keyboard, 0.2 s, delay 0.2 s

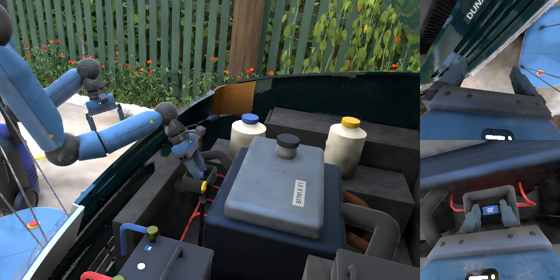R 8 618 992, 54 83 -16, -29 0 -96, 44. L -324 558 1145, 29 95 -8, -91 25 -32, 94. Camera 978, 3 45 89, 100 -7 0

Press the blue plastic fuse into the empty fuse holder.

R> a10 r27 w3 z36
